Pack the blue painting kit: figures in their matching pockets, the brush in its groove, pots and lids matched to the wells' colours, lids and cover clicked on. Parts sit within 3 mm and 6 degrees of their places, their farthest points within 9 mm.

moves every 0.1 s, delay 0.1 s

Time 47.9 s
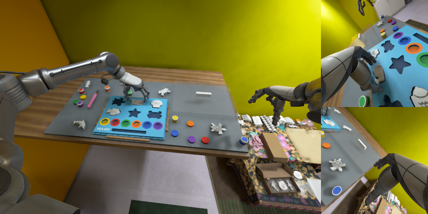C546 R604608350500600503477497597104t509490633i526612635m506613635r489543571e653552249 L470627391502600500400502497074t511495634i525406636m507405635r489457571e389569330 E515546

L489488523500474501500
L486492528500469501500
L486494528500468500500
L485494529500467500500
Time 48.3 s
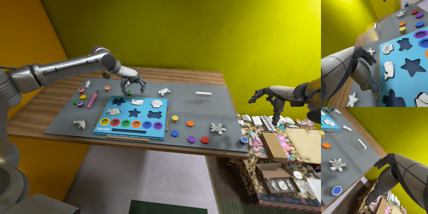C546 R604608350500600503477497597104t509490633i526612635m506613635r489543571e653552249 L464622401500600500410500457071t511493634i525406636m507405635r489457571e386564329 E515546

L486494529500466500500
L486495530501466500500
L485497529501467501500
L485498529500468501500
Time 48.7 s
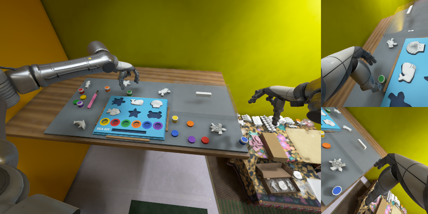C546 R604608350500600503477497597104t509490633i526612635m506613635r489543571e653552250 L458619413500600500441500420071t511493634i525406636m507405635r489457571e386565329 E515546

L487498527500469501500
L489500523501474501500
L492503518501480501500
L495504511501488500500
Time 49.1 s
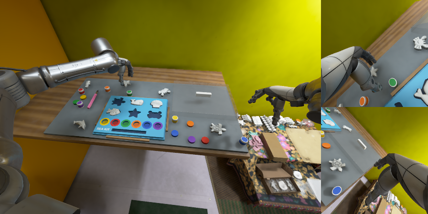C546 R604609350500600503477498597104t509490633i526612635m506613635r489543571e653552249 L453618422500600500474500403071t511493634i525406636m507405635r489457571e390568332 E515546

hold
hold
hold
Li500499500m500501500
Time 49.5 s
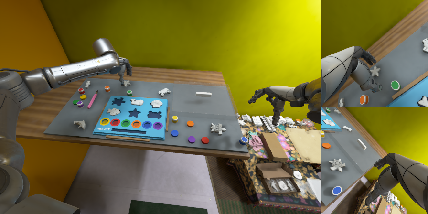C546 R604608350500600503477497597104t509490633i526612635m506613635r489543571e653552249 L453619423500600500478500402071t511493634i525406636m507405635r489457571e391569332 E515546

Lt499504500i498494500m499514496
Lt499510500i495488500m498537478
Lt498515500i493485499m499543459
Lt498513499i493489498m501530456
hold
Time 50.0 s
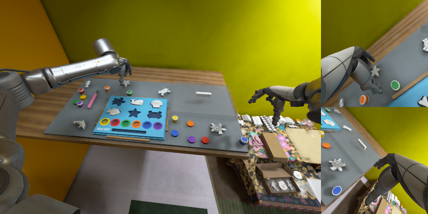C546 R604608350500600503477498597104t509490633i526612635m506613635r489543571e653552249 L453619423500600500478500402071t509506634i519391635m505447604r489457571e391569332 E515546

Lm501503488
Lm500501493
Li500496499m500500495
L499502504t501496501i500501500
